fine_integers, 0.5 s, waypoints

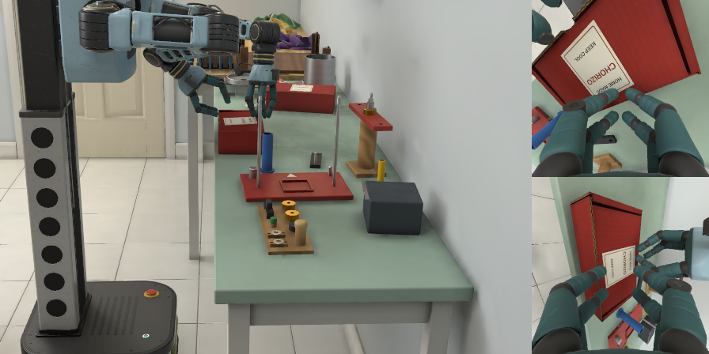R 351 34 112, 74 0 -67, 67 0 74, 34, tips 18 -26 131, 19 25 131, -19 25 131, -19 -25 131. L 467 43 86, -5 -21 -98, 54 82 -20, 8, tips 18 14 133, 19 -10 131, -19 -10 131, -19 10 131. Base. Camera 308 -1964 644, 8 93 -35, 100 -8 2
35105,3423,11206,17283,17314,7691,3442,1827,-2572,13079,1857,2490,13109,-1857,2457,13137,-1857,-2506,13115,46732,4292,8649,8790,29783,-3430,794,1820,1396,13274,1857,-1018,13058,-1857,-989,13129,-1857,1006,13131,0,0,0

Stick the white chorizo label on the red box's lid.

36059,-9555,14970,21245,20710,2442,3940,1826,-2781,13069,1857,2800,13094,-1857,2762,13120,-1857,-2813,13100,42981,3965,10782,4323,30908,-2631,489,1866,1050,13197,1857,-1051,13055,-1857,-988,13134,-1857,1082,13096,5,-3,4
